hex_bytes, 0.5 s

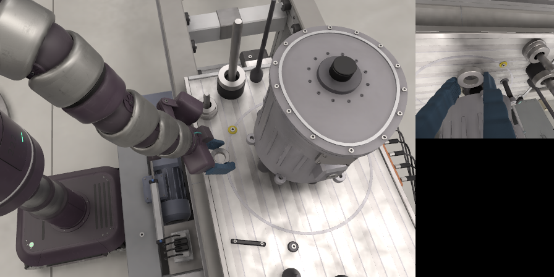R 29 789 337, 42 86 29, -42 -10 90, 52. Camera 906, 0 91 42, 100 0 0

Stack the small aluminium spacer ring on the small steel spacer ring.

697D8686C78182371DAA4
